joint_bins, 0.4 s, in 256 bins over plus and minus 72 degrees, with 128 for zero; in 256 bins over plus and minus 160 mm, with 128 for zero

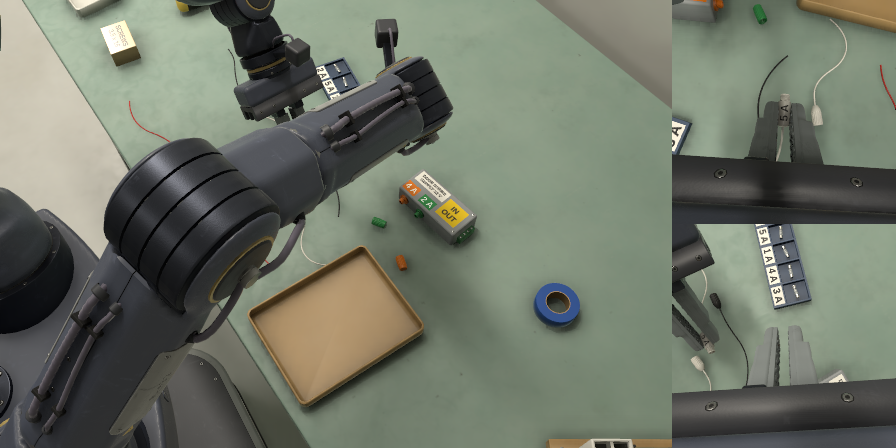R joints -24 48 -11 76 25 46 107, 582 50 988, 16 55 -82, 96 -28 0, 8. L joints 1 38 -2 97 26 49 78, 494 99 926, 1 -62 -78, -99 -12 9, 10. Torso joints 512. Camera 275 -428 1691, 22 45 -87, 86 -50 -4

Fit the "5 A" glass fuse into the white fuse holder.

124 138 128 119 128 127 133 20 142 122 140 143 152 134 120 0 128
